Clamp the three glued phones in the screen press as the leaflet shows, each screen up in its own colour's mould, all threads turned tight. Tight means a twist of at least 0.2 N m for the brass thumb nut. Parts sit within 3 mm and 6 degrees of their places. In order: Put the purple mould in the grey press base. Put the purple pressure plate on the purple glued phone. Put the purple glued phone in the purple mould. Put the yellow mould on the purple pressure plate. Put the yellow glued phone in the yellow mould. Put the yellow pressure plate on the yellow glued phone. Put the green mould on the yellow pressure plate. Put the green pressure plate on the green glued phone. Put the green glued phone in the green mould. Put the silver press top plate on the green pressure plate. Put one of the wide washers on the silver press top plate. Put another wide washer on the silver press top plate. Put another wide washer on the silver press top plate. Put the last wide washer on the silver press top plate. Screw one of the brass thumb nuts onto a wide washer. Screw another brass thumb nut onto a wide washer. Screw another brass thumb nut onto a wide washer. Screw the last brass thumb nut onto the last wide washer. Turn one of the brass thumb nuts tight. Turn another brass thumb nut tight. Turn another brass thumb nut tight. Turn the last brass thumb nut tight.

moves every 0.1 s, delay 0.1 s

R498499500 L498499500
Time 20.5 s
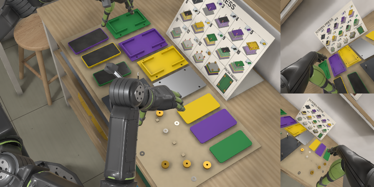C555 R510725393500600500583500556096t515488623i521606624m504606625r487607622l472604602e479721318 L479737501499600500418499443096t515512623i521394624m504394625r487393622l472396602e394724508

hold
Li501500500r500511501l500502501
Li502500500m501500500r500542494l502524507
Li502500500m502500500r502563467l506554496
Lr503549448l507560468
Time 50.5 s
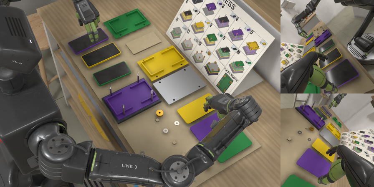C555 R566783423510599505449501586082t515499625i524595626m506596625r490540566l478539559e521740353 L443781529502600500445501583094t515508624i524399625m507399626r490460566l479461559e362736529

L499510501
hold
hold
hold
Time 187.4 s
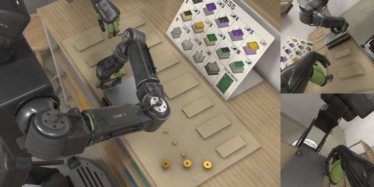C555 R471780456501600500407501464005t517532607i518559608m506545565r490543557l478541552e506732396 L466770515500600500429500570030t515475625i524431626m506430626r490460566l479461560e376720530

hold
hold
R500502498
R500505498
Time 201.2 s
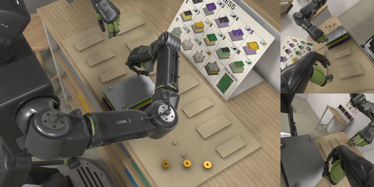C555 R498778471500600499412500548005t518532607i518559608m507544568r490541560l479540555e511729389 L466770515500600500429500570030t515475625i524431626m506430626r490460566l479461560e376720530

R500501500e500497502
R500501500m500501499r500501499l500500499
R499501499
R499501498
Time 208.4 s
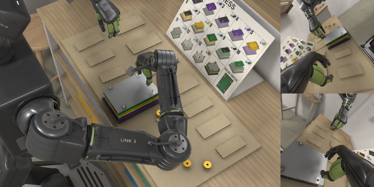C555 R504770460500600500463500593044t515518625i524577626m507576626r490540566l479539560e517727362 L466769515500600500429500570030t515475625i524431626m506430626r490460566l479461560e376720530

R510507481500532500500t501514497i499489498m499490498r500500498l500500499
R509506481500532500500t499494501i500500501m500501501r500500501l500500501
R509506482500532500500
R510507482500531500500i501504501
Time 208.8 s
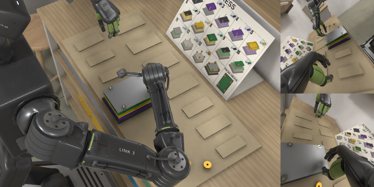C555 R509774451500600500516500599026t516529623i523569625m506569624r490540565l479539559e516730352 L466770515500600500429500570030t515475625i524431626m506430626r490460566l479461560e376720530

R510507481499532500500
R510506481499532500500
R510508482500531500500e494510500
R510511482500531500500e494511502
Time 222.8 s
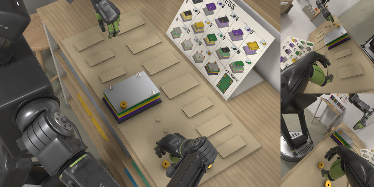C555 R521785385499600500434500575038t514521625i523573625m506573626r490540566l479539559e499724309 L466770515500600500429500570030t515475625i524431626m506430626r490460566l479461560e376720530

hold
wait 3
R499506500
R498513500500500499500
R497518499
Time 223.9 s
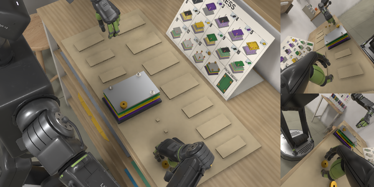C555 R520794385500600500434500575038t514521625i523573625m506573626r490540566l479539559e498727310 L466769515500600500429500570030t515475625i524431626m506430626r490460566l479461560e376720530

hold
hold
Rt501507500i500495501m500493500
Rt501513500i500489501m500487500
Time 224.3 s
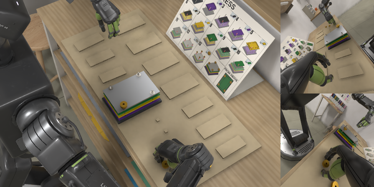C555 R520795385500600500434500575038t514521625i523573625m506573626r490540566l479539559e498728311 L466769515500600500429500570030t515475625i524431626m506430626r490460566l479461560e376720530

Ri500488500
Rt500506499i500496499m500497499
Rt501517494i499494497m500493496r500500498l500500498
Rt503528488i498489495m500489493r500500497
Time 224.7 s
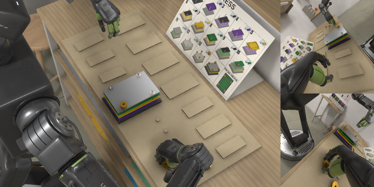C555 R520795385500600500434500575021t515529625i524565626m506564626r490540566l479539559e498728311 L466770515500600500429500570030t515475625i524431626m506430626r490460566l479461560e376720530

Rt503526490r500500497l501500497
R499491500t503527489i498485495m499486494r500500497
R499480500t503531486i498482494m499484493r500500497l501501498
R500467499t503532485r500500497l500500498
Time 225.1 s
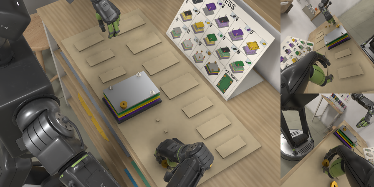C555 R520793385500600500434500575017t516532624i524565625m506563624r490540562l479539556e498727310 L466770515500600500429500570030t515475625i524431626m506430626r490460566l479461560e376720530

R498458500t504533484i497481493m499483492r500500497l500500498
R495453505500498500500t504533485m499483493l500500498
R490455513500494500500r500501497l500501498
R481467525500490500500t503531486i498482494m500484493l500501498
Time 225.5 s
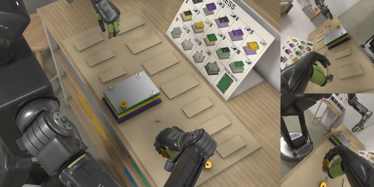C555 R519774387501600500432501574017t516532624i523565625m506563625r490540559l479540553e499721308 L466769515500600500429500570030t515475625i524431626m506430626r490460566l479461560e376720530

R474482536500486501500t503530487m499485493e518513529
R471493541500484501500t503528488i498484495m499486494r499501499l500501499
R470497543500483500500t503527489
R469499542500483500500t503526489i497485495m500487494r500501499l500501499
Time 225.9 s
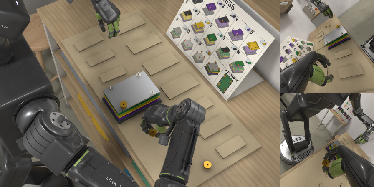C555 R508768403500600500418500557017t516532624i524565625m505563625r490541557l478541551e506726320 L466770515500600500429500570030t515475625i524431626m506430626r490460566l479461560e376720530

R469499542500483500500t502525490r500502499
R469499542501483500500m500488495
R470498541501483500500
R470498542500483500500
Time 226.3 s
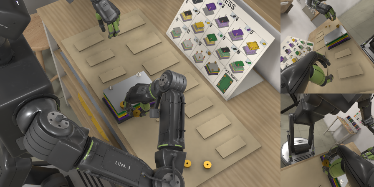C555 R496768420500600500407500537017t515532624i523565625m505563625r490543556l478542551e512734342 L466770515500600500429500570030t515475625i524431626m506430626r490460566l479461560e376720530

R470499541500484500500
R469499541501484500500
R470498541501483500500
R471499539501484499500e492492556
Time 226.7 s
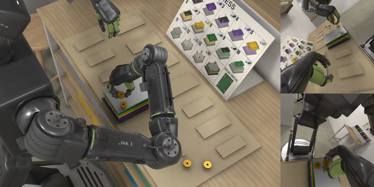C555 R481768441500600500400500509017t515532624i523565625m505563625r490543556l478542551e512737368 L466770515500600500429500570030t515475625i524431626m506430626r490460566l479461560e376720530

R474501535501486500500e494483549
R483507523501490500500e494489532
R492511511501495500500
R497508502
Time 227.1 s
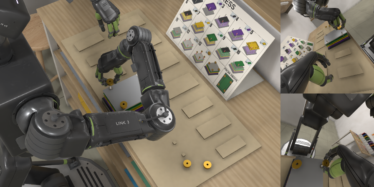C555 R472770455500600500401500490017t515532624i523565625m505563625r490543556l478542551e509733389 L465770515500600500429500570030t515475625i524431626m506430626r490460566l479461560e376720530

hold
R499499498
R499499499
hold
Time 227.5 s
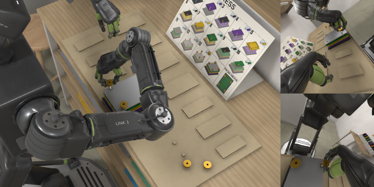C555 R472772455500600500401500489017t515532624i523565625m505563625r490543556l478542551e508734390 L466769515500600500429500570030t515475625i524431626m506430626r490460566l479461560e376720530

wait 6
R500499498
hold
hold
hold
R501500500
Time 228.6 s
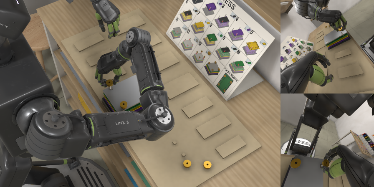C555 R472772455500600500401500489017t515532624i523565625m505563625r490543556l478542551e508734390 L466770515500600500429500570030t515475625i524431626m506430626r490460566l479461560e376720530

R502502501499500500500
R501503500
R500503499
R499503499
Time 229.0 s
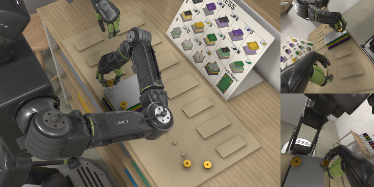C555 R473773456500600499401500489017t515532624i523565625m505563625r490543556l478542551e508734390 L466770515500600500429500570030t515475625i524431626m506430626r490460566l479461560e376720530

hold
R499501499t501526490i498484495m500487495
R499501499
R499501499
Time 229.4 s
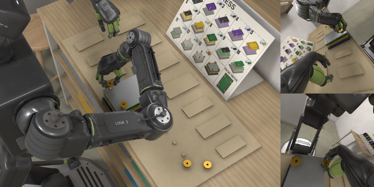C555 R472774456500600499401500489017t515532624i523565625m506563625r490543556l478542551e508734390 L466770515500600500429500570030t515475625i524431626m506430626r490460566l479461560e376720530

R500501499
Rt503525490i498486495m500488494
Ri498487496
Rt503524491m500488495
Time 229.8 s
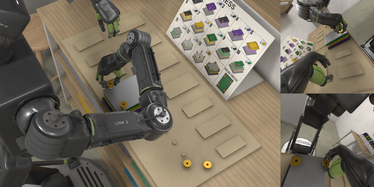C555 R472775456500600499401500489017t514532624i524564625m506563625r490543556l478542551e507735390 L466770515500600500429500570030t515475625i524431626m506430626r490460566l479461560e376720530

hold
Rt504525490i498486495
hold
hold
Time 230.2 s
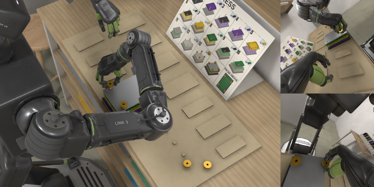C555 R472775456500600499401500489017t514532624i523565625m506563625r490543556l478542551e507735390 L466770515500600500429500570030t515475625i524431626m506430626r490460566l479461560e376720530

R500500499
R500501499
hold
R500500499
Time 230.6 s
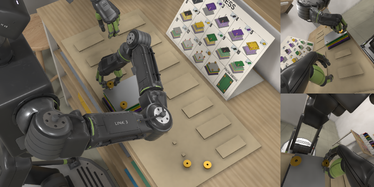C555 R472775456500600499401500489017t514532624i524565625m506563625r490543556l478542551e507735390 L466770515500600500429500570030t515475625i524431626m506430626r490460566l479461560e376720530

Rt504526490m500487494
hold
hold
hold
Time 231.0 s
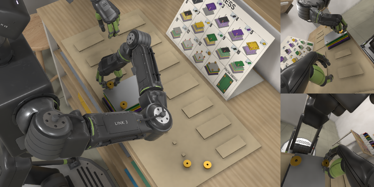C555 R472776456500600499401500489017t515532624i524565625m507563625r490543556l478542551e507735390 L466770515500600500429500570030t515475625i524431626m506430626r490460566l479461560e376720530

hold
R500502499
R500504499500503500500
R500503498500522500500
R500501498500542499500
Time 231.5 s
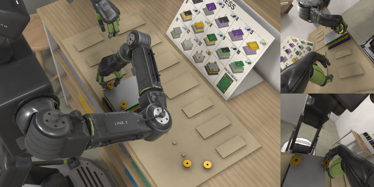C555 R472777456500600499400500491017t516532624i524565625m507563625r490543556l478542551e507736390 L466770515500600500429500570030t515475625i524431626m506430626r490460566l479461560e376720530

R500500497501551499500
R500499497501552500500
R500500498500552500500
R500500498500552500500
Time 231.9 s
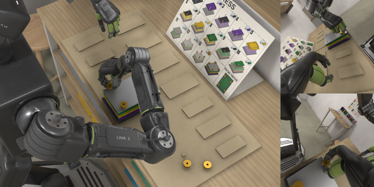C555 R472777456501600500418501558017t515532624i524565625m507563625r490543556l478542551e509741373 L466769515500600500429500570030t515475625i524431626m506430626r490460566l479461560e376720530

R499500498500553500500
R499500498500553500500t503527489i498485495
R499500498500553500500t504527489
R498500499500552500500
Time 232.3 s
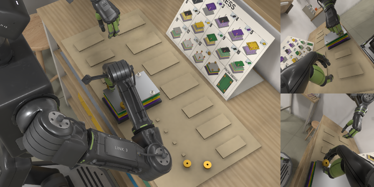C555 R472777455500600499484501599017t515532624i524565625m507563625r490543556l478542551e505748365 L466770515500600500429500570030t515475625i524431626m506430626r490460566l479461560e376720530

R498499499500553499500
R498499499500550499500
R499499500500535499500
R499499500500520499500
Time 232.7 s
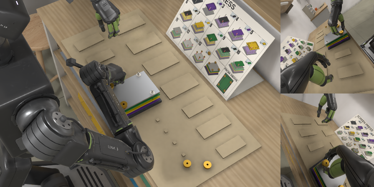C555 R472777455500600500558500581017t515532624i524564625m507563625r490543556l478542551e492760374 L466770515500600500429500570030t515475625i524431626m506430626r490460566l479461560e376720530

R499499499499513500500
R499499499499511500500
R499499500499510499500
R499499500500511499500
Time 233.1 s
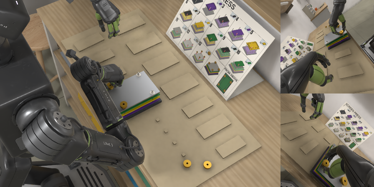C555 R472777455500600500576500564017t515531624i524564625m507563625r490543556l478542551e487762379 L466770515500600500429500570030t515475625i524431626m506430626r490460566l479461560e376720530

R497497503502510500500e461520507
R499498501501510500500e430533504
R500499499499511500500t508528489i498488496m499488495e438523506
R500499499499509499500
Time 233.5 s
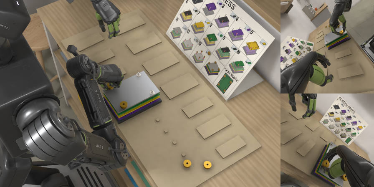C555 R471777455500600501586500551017t513531624i524563625m507563625r490543556l478542551e470771381 L466770515500600500429500570030t515475625i524431626m506430626r490460566l479461560e376720530

hold
Rt506527490m499489496
hold
Rt505525490i497488496m499490496
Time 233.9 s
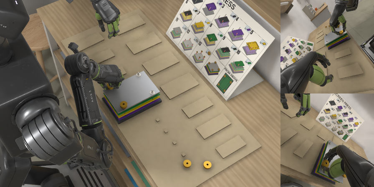C555 R471777455500600500590500544018t515531624i524564625m507562625r490543556l478542551e463772383 L465770515500600500429500570030t515475625i524431626m506430626r490460566l479461560e377720530

Rt502513496i499494498m500496498e496500502
Rt499500500i501500500m501500500
Rt500498500i501502500m500503500
Rt500496500i500504500m500504500
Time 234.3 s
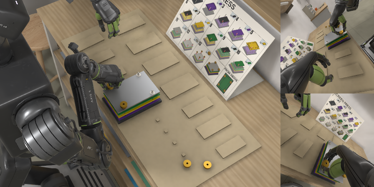C555 R472777455501600500590500544019t516529624i524565625m507563625r490543556l478542551e462772383 L466770515500600500429500570030t515475625i524431626m506430626r490460566l479461560e376720530

Rt500490500i500510500m500510500r500498502l500499502
Ri499507500r500499504l500499503
Rt499495500r500497504l501498506
Rr500499505l500499504
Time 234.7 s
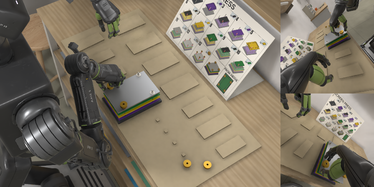C555 R471777455501600500590500544037t516521625i524573625m507572625r490542558l478541552e462772383 L466770515500600500429500570030t515475625i524431626m506430626r490460566l479461560e376720530

R500498499t500501500r500500504l500500503
Rt500501500r500500504l500500502
Rr500500502
Rr500500502l501500501e496501501
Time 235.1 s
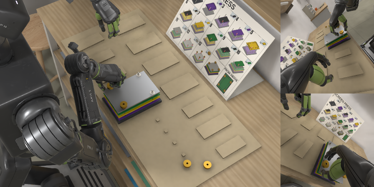C555 R472777455501600500590500544039t515520625i524573625m507573625r490541563l478540557e462772383 L466770515500600500429500570030t515475625i524431626m506430626r490460566l479461560e376720530

R500492498r500500502l501500501e485502504
R501487497500499500500e479502507
R500490497l500499501e485501505
hold
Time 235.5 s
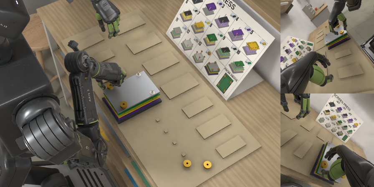C555 R472774455500600500589500545038t515520625i524573625m507573625r490540566l479540559e457773385 L466770515500600500429500570030t515475625i524431626m506430626r490460566l479461560e376720530

R500499499
hold
hold
R500497499500496500500e507499500
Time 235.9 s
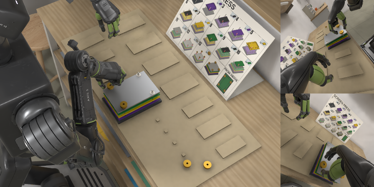C555 R472774455500600500589500545038t515520625i524573625m507573625r490540566l478539559e456773385 L466770515500600500429500570030t515475625i524431626m506430626r490460566l479461560e377720530

R500494499500491500500e518497498
R502492499500485500500e529495495
R504491498500480500500e535494491
R506491495500477500500e529495487
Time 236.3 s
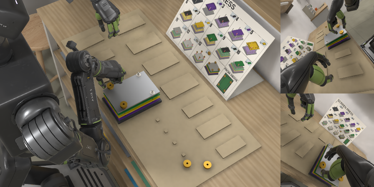C555 R472772455501600499582500557038t515520625i524573625m507573625r490540566l478539559e463772384 L465770515500600500429500570030t515475625i524431626m506430626r490460566l479461560e376720530

R508492491501476500500e527495482
R510493489501477500500e534491478
R511493489500477500500e542484476
R510493490500480501500e535484478
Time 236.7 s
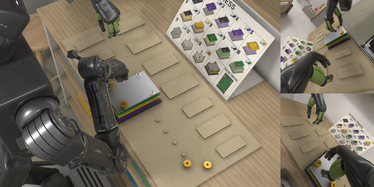C555 R476769452501600500558499582038t515520625i524573625m507573625r490540566l478539559e477769376 L466770515500600500429500570030t515475625i524431626m506430626r490460566l479461560e376720530

R508495492500485501500e521490483
R504497495501491501500
R501498497501496500500
R499499498500499500500
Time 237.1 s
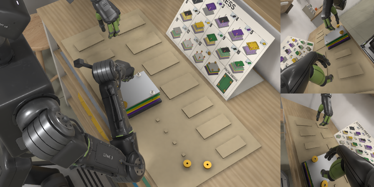C555 R480767450500600500537500593038t515520625i524573625m507573625r490540566l478539559e488764368 L466770515500600500429500570030t515475625i524431626m506430626r490460566l479461560e376720530

hold
hold
R505501494500497500500
R511502487500492500500
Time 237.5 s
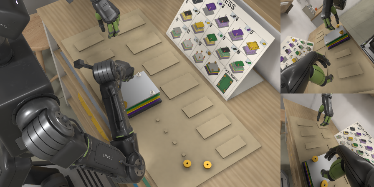C555 R479767449500600500536500593038t515520625i524573625m507573625r490540566l478539559e488764368 L465770515500600500429500570030t515475625i524431626m506430626r490460566l479461560e376720530

R520504476500486500500
R529506467500480500500
R534506462501477500500
R535507460501476501500
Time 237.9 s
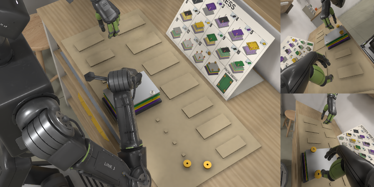C555 R488769440501600499516500599038t515520625i524573625m507573625r490540566l478539559e493760353 L466770515500600500429500570030t515475625i524431626m506430626r490460566l479461560e376720530

R535507460500475501500
R536506461500475500500
R536506461501475500500e505480472
R535507461501475500500e504484481
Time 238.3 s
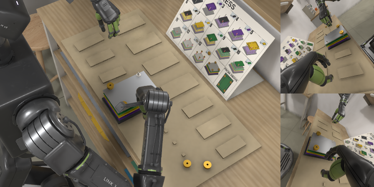C555 R504772423500600500478500598038t515520625i524573625m507573625r490540566l478539559e498749331 L466769515500600500429500570030t515475625i524431626m506430626r490460566l479461560e376720530

R535507460500474500500e505485489
R536506461500475500500
R536507460500474499500
R535508461500474499500
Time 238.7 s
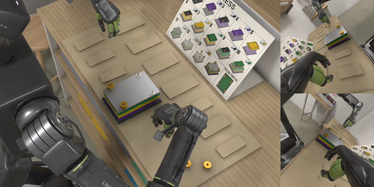C555 R520775405499600501443499582038t515520625i524573625m507573625r490540566l478539559e500742325 L466769515500600500429500570030t515475625i524431626m506430626r490460566l479461560e376720530

R534509462499475500500
R532510464499477500500
R524513473499482499500e512489508
R512517486499490499500e507493505
